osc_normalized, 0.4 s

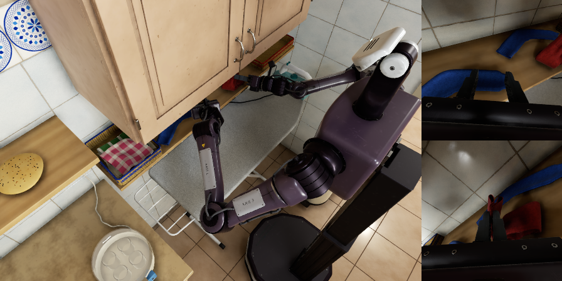R 620 -155 1204, 96 22 -16, 7 -77 -63, 3. L 618 93 1229, 75 -43 -50, -50 -87 0, 44. Base. Camera -3 674 2140, 41 -42 -81, -73 -68 -2

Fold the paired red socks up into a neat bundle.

[0.032, -0.076, -0.020, 0.368, 0.139, -0.076, 1.00, 0.000, 0.000, 0.000, 0.000, 0.000, 0.000, 0.19, 0.000, 0.000, 0.000]
